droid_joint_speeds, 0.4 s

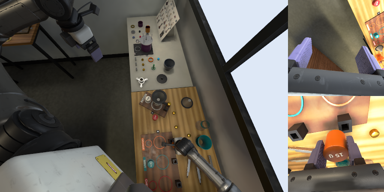R joints 40 37 -97 101 39 -66 123, 317 -158 120, 0 0 -100, 70 71 0, 43. L joints 8 90 12 133 104 -105 45, 313 410 622, 0 0 -100, 0 -100 0, 94. Torso joints 639. Base. Head 40 69. Camera 203 36 962, 28 23 -93, 64 -77 0

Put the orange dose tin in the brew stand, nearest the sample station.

[-0.20, -0.36, -0.06, 0.09, -0.28, -0.30, 0.54, 0.65, 0.00, 0.00, 0.00, 0.00, 0.00, 0.00, 0.00, 0.00, 0.001, 0.000, 0.000, 0.000, 0.00, 0.00]
